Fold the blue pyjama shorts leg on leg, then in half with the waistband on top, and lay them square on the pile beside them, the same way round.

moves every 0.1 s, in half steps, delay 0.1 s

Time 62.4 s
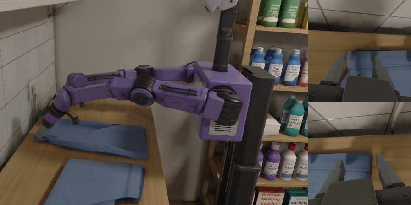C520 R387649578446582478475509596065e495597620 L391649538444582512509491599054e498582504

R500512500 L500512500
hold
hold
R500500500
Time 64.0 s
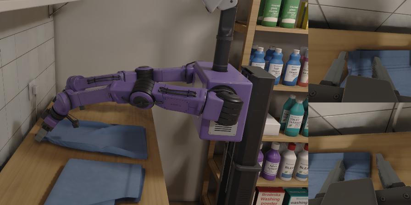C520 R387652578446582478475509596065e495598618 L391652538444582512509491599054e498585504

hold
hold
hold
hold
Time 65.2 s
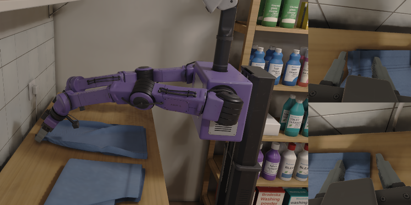C520 R387653578446582478475509596065e495598618 L391653538444582512509491599054e498585504

hold
hold
R502502501
hold
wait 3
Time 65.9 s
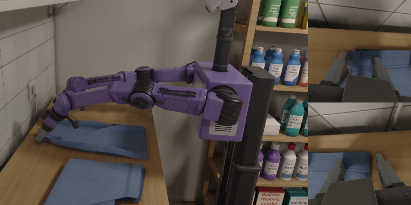C520 R388653578446582478475509596065e495599619 L391653538444582512509491599054e498585504

R500502500 L500504500
R500504500
L500506500
R500504500
L500504500
hold
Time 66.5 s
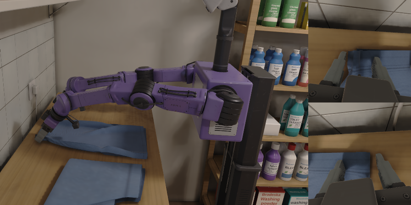C520 R388653578446581478475509596065e495599618 L391653538443582513509491599054e498586504

hold
R501504498
R501504496500500500496 L501504503500500500497
R502504494 L501504504
R502504492498500499496e498508499 L500504506500500500496
R500502494499500497496e504508495 L500504506501500498497
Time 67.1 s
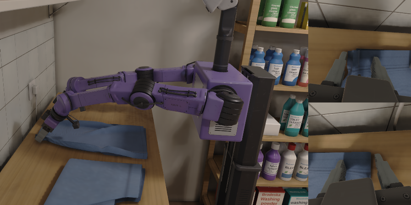C520 R388653577446581478475509596059e495599619 L391653539443581513509491599050e498585504

R500502494499500497496 L500504506503500499496
R500502494499500497496 L500504506503500499496
R502502492498500499496 L501504504503500499496
R502502492498500499496 L501504504503500499497
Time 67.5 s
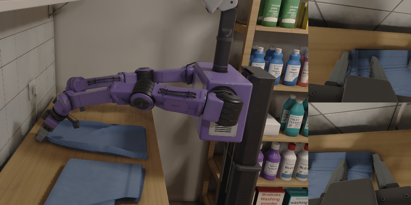C520 R388653576447582477475510596051e495600618 L391653539443581514509489599042e498586505

R502502492498500499496 L501504504503500499496
R500502494498500499496 L500504506
R500502494498500499496 L500504506502500501496
R500502494498500499496 L500504506
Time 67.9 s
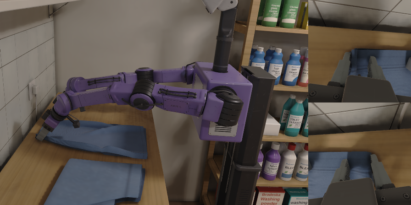C520 R388653575447581477475511596043e495600618 L391653540444581515509488599034e498586504

R500504494496500499496 L500504506503502499496
R500504494496500499496 L500504506504502499500
R500504494496500499496 L500504506504500499496
R500502494496500499496 L500504506504500499500
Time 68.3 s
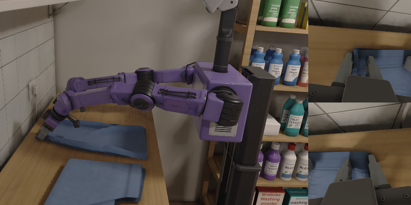C520 R389653574447581475475513596035e495600618 L391653541444581517509486599027e498586504

R500502492494500498496 L500504506504500499496
R500504494494500498496 L500504506507500498500
R500502494492500498496 L500504506507500498496
R500502494492500498496 L500504506509500499500
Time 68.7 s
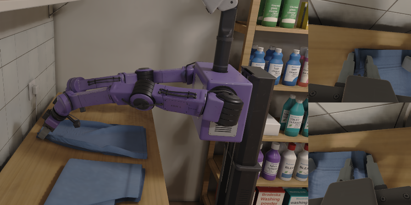C520 R389653573448581473475516596027e495600618 L391653542444581519509484598020e498586504

R500502494490500497496 L498504506509500499496
R500502494490500497496 L498504506511500499500
R500502494489500496496 L498504506511500499497
R499502496490500497496
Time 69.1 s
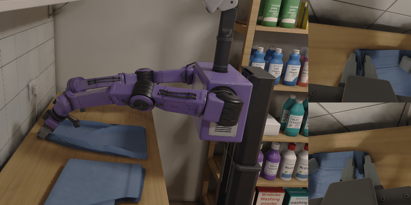C520 R389653572449580469475521595020e495601618 L391653543444580523509479597015e498586503

R499504497494500498500
R500504500498500499497
L499504502501500498497
R500504500500500500496
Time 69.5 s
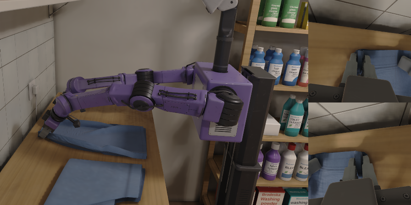C520 R389653572449579467476524594015e496601618 L391653543444579525509476597013e498586502

hold
hold
hold
R498504499500500500497 L500504500500500500497
L500504500500500500497
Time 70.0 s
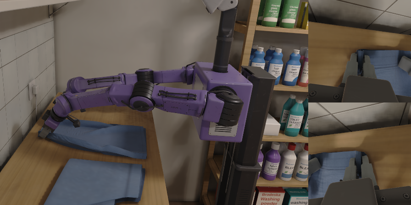C520 R389653572449579467476524594013e496601619 L391653543445580525509476597013e498587502

R499504497500500500497 L498504499500500500497
R499504497
L498504499500500500497
hold
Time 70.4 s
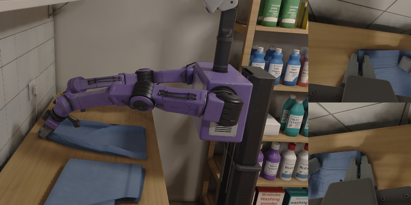C520 R389653572449579466476524594009e496601619 L392653543445579525509476597011e498586502

hold
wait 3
R498500499500498500500 L498500499500502500500
R498494499498498499500 L500494500502502501500
R498490499497498501500 L500490500502504501500
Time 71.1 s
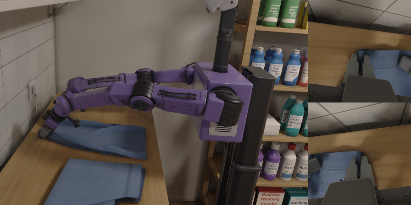C520 R389653572449579466475524594009e496601619 L392653543444579525509476597011e498586502

R499484497496498501500 L500484500504504501500
R501480498495496503500 L500480500503504503500
R503476499 L502476501505504504500
R502474501495496503497 L502474501
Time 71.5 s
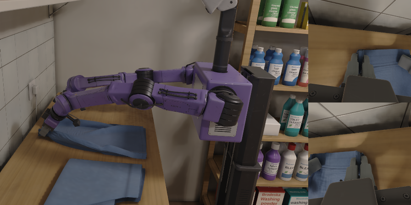C520 R389650572449578464474526593009e496601620 L392650543444578527511474596010e497584500

R502472501495496503500 L502472501505504504500
R502470501495496503500 L502470501505504504500
R504468501495496503500 L504468501505504504500
R504466499493494502500 L504466499505506504500
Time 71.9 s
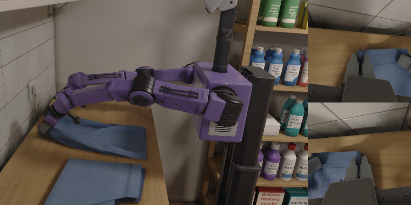C520 R389646572449577461472528592009e496599623 L392646543443576531514472595010e498580497

R506462500492492504500e507500525 L506462500507508504500
R510458501489488507500 L508458500508510507500
R513458500489488509500 L512458502510512509500
R510468501491490508500 L510468503508510509500
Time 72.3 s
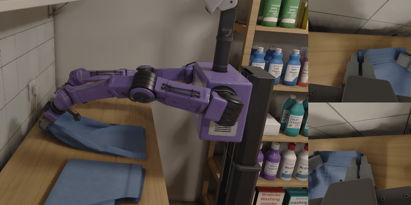C520 R391640572449573455467531589008e496599627 L393640543443574536518469593010e498575493

L508480502
hold
hold
hold
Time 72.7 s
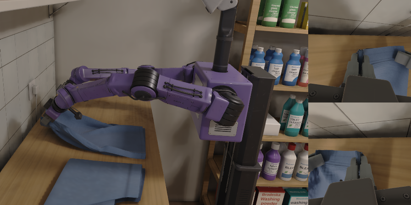C520 R392637572448571451463533587008e497599631 L394637544442571540523467592010e499572489

hold
L501500498
hold
R506490500497496501500 L504490499501502503500
R515472500494492505500 L512474502505508506500
R523456501489488507500 L522456503508512509500
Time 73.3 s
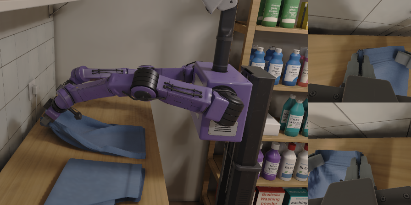C520 R392637572449570451462533587008e497599632 L394637544442571540523467592010e499572489

R530444503489484509500 L532446504511516512500
R537442503486482510500e520508552 L536440505512518514500
R539442502486482512500e521512553 L539442504512518514500
R542446500484480512500 L540444506512520514500
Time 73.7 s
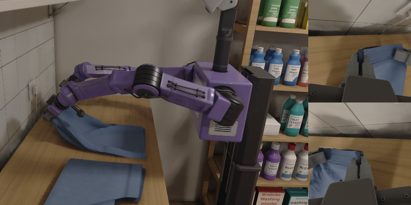C520 R396629572449565444455536582008e499599639 L398630544441565548531464588010e501567481

R541446502483478514500 L544446507514524515500
R546450501483472514500 L548450508514528517500
R550452501481470515500 L550452507516530517500
R556452501480466517500 L554454508517532520500
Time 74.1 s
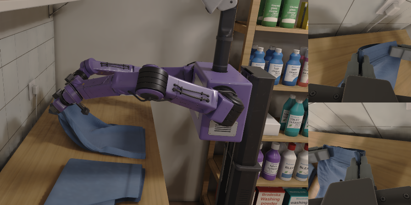C520 R402621572452556433443539573008e503601646 L405621545442557559544461581010e504565469

R560454502480466517500 L558454508517534520500
R564456503480464517500e527532529 L562456509518536522500
R566460502480464517500e528534525 L567458508518536522500
R568468502480464519500e525526527 L567466508516536522500
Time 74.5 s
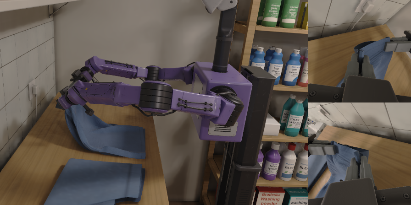C520 R411614573461545420428539557008e507605652 L414614546449545573562460568010e508573456

R568474502480462519500e525516527 L567472508516536522497
R570478503481462519500e521508525 L569478509514538521500e521582460
R570480503483460520500e518504522 L570482509514540523500
R560486502486466517500e514502517 L559486506511534520500
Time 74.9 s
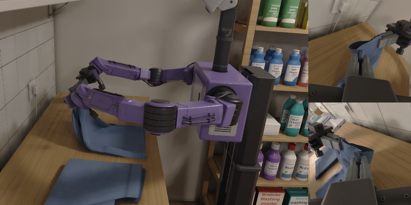C520 R422609573474532409415536537008e511608657 L424609548460532586578464551009e511584448

R539492502490476512500 L539492504507522513500
hold
hold
hold
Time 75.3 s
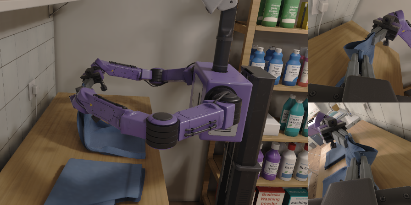C520 R430607573486525404408531522008e513609659 L432607548470525592588469537009e513592445

hold
hold
hold
R523496501496488507500e505498506 L522496503504514508500
R546492501492474512500e508498509 L546492506506526514500
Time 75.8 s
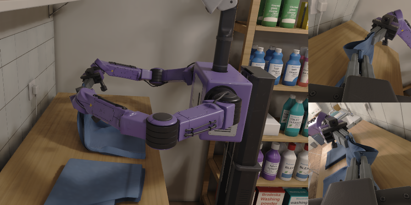C520 R430607573486525404407531521008e513609659 L432607549471525592588469536009e513592445

R566490504488464519500 L567490508511536520500
R574492504487460521500 L573490508509540524500
R575494502489460524500 L572494510509540526500
R575498502492460525500e506498508 L572498510504540526500
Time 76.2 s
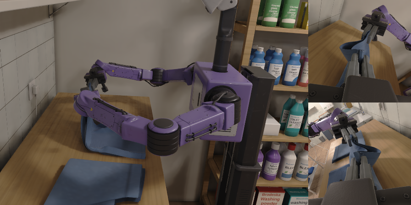C520 R438606573499519402403524505008e514609660 L440606549484520597595476521009e515597444

R575502502496460526500 L574504512501538525500
R575508502500462527500 L574508510496538526500
R575512502501462530500 L574512510494536527500
R573516502501464530500 L572516510493536529500
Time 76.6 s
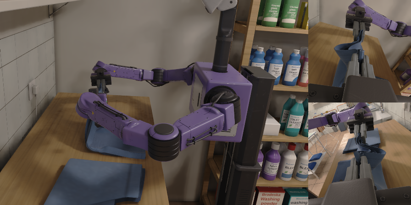C520 R450606574518517403402510484008e516609661 L451606551502517598599490500009e515600444

R571520501501464530500 L570518511493536529500
R568522502503464530500 L566522510491536529500
R565522501504466528500 L566522510491534529500
R562524502504466528500 L562524509491534529500
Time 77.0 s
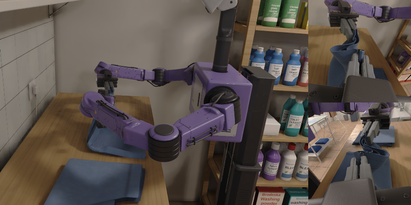C520 R461609574533523408406494465007e517609662 L463609553517523596598505481008e515601444

R560526502504468528500e506506502 L560524508491532529500
R558528501503470530500e508508502 L558528509492530527500e494504506
R556530503504472528500e509510505 L554530508492528527500e498508506
R554532502504472528500 L552534508492526527500e499510504
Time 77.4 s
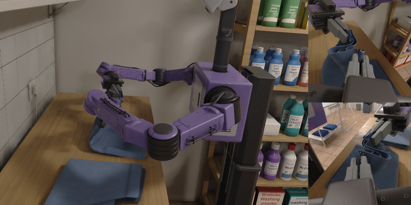C520 R471613574544531416416481449007e518610663 L472613554530531590591519463008e515600445

R552534501504472528500 L550534507492526527500e496504505
R548536500504472528500 L548534506492526527500
R546534501502474526500 L546534506492526527497
R541534502502476526500 L542534505492526525500
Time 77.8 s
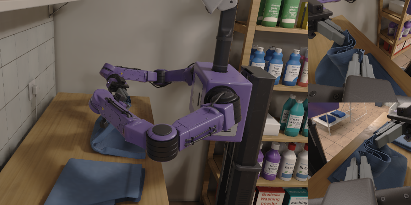C520 R479618574551540423428470437007e519611664 L480618555537539584581530450007e514602445

R539532502503478524500 L538532505493524523500
R535532502503478524500 L534532504493522523500
R533530502504482522500 L532530504494518521500
R529528503504484520500 L530528503492516519500
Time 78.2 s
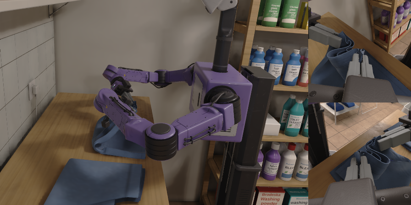C520 R485624574554548431442462428007e520612665 L487624556542548577569538439006e513601446

R529526503505486518500 L529526503492514519500
R527524502505486518500 L527524502493514517500
R525524501505486516500 L524524503493514517500
R521524500504486516500 L522524503493514515500
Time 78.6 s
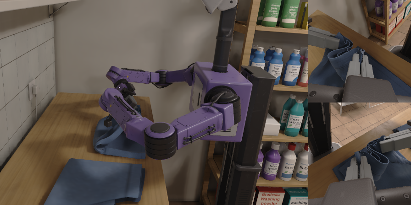C520 R490628575554556437452458423007e521612666 L491628557543555571560542432006e513601447

R518524501504488516500 L520524502493512515500
R518522501502488513500 L516522501494512513500
R516520501502490513500 L516520501494510513500
R515516500503490511500e504510499 L514518502496510511500
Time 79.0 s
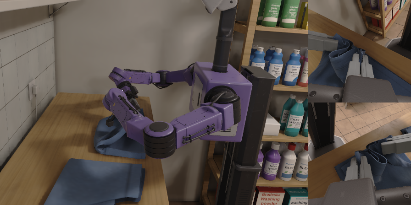C520 R493632575553561442462456419007e522612666 L494632557543561566551544426006e512601447

R508512500 L510512501497506510500
L504506499498504506500
R502502501501498503500 L503502499
hold
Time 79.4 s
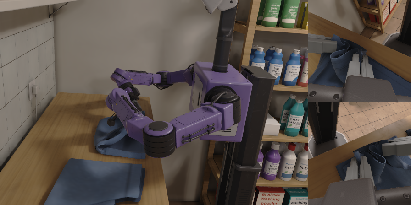C520 R495634575552564444467455417007e522614666 L496634557542565563546545423006e512600448

hold
L500500500500500500506
R500500500
hold
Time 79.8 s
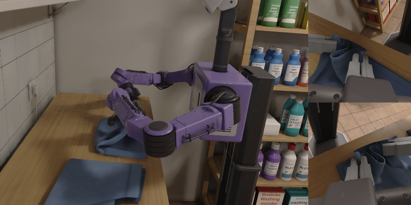C520 R495634575552565445468455417007e522614666 L496635557542565563546545423006e512600448

hold
R501504503497500503500 L503502499503502503500
R503508505492498504500 L503506497505504504500
R501512509490496505500 L502510492508504507500e514522488
R501514511487494507500e517502514 L503514490512506510500e517524486
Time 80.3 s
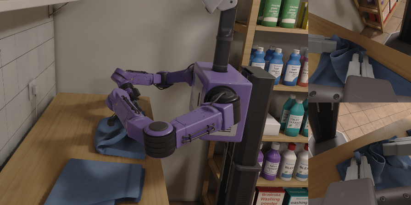C520 R495635575552565444468454417007e523614666 L496635557542565564545546423006e512601448

R501516511487494509500e518498516 L504516489514506510500
R501516511484494510500e520496517 L504518487515506513500
R502518513484492512500e520496517 L504518487515508513500
R502518513482492511500e522498517 L504518487515508513500
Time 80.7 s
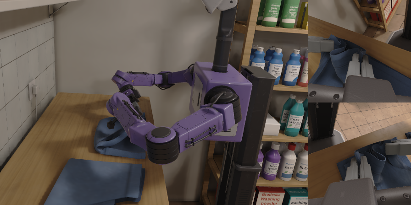C520 R495637577551563441473447420007e526614668 L497637555541563567540553425006e515604445

R502520515482492511500e520496517 L504518487515508513500
R502518515482494509500e522496517 L504520487515506513500
R502518513484494510500 L504518487515506513500
R502516513485494508500 L504518487514506510500
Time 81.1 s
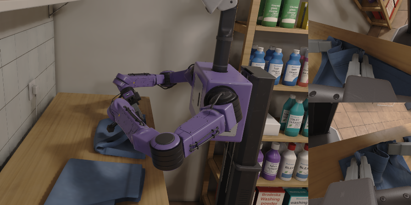C520 R495640579550560437480438425007e529614671 L497640553539560570533562429006e519608442

R501514511487494509500 L504514489512506510500
R499512510489494507500 L503512490510506509500
R500510508
L500504494
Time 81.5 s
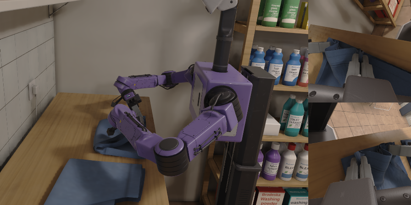C520 R496643581549557434485431429007e532614672 L498643552538557573527569433007e522610440

hold
hold
hold
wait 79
R498498506502500501503 L499500496498500499510
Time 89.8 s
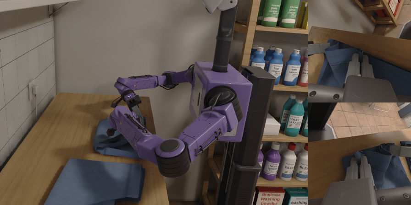C520 R496643581549556433486430430007e532615672 L498643551538556574525571434007e522611440

R498496506500500500512 L499498496498500499512
R499494504 L499496496
R499494502500500500509 L501494496498500499510
R501492504 L501492496
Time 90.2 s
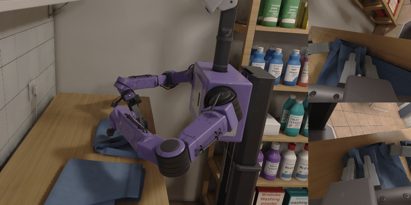C520 R496643582549556433486430430019e532614673 L498643551538556574525570433019e523610440

R501490504500500500510 L502490494500500500509
R500490506 L502490494
R500490508 L500488492
R496488511 L499488489
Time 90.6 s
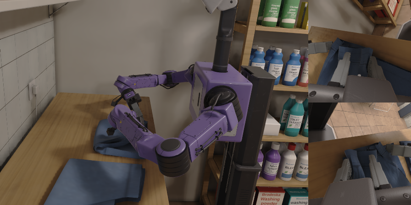C520 R496642582549556433486430430038e532614673 L498642550538556573525570433038e523610439

R494486519500500500503 L498486485500500500504
R492482527 L497484476
R489480536 L495480469
R486480540 L491480462
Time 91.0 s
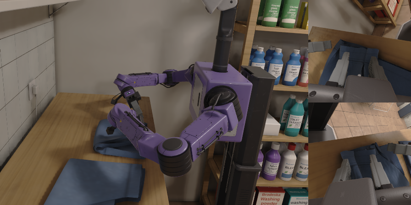C520 R495640585549556433486430430041e533612674 L498640548538556573525570433042e524608438

R483478541500500500504 L490478459500500500503
R482478536 L488478459
R482480530503502499500 L490478459498498499500
R483480520509512497500 L488480463493488496500
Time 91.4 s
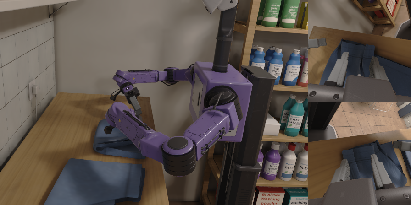C520 R492636591549556433486430430045e534609676 L496636542538556574525570433045e527606435

R483480514518524495504 L490482465483476493504e526480477
R485480508525534495500 L489482467478468489500
R486482506527538494500 L489482467474462488500
R486482506527538494500 L489480469474462488500
